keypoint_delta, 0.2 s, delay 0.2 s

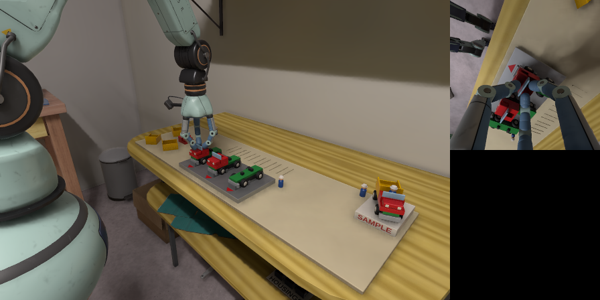R -83 297 714, 0 100 0, 75 -1 66, 17, tips 0 -17 147, 14 8 147, -14 8 146. Base. Camera 384, -1 41 91, 100 2 0

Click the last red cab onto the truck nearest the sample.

R488473532503499505499499495t500502500i500499500m500499500 B500500500
